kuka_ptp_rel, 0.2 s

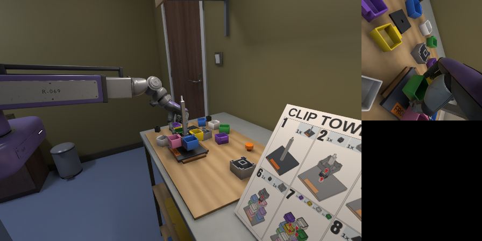R joints -13 82 75 -33 -61 11, 667 42 85, -14 -48 -87, 99 1 -17, 26, tips 15 14 122, 15 78 123, 7 33 70, -8 29 65, -17 31 56. Torso joints 702. Base. Camera 423 -634 395, 32 88 -34, 92 -37 -10

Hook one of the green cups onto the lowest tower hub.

PTP_REL {A1 0.00, A2 0.11, A3 -0.1, A4 0.03, A5 -0.09, A6 -0.07}
GRIP(27.4)
SET_thumb({thumb_x -0.1, thumb_y -1.2, thumb_z 0.2})
SET_index({index_x -0.2, index_y 1.1, index_z 0.0})
SET_little({little_x -1.4, little_y 0.0, little_z -0.8})
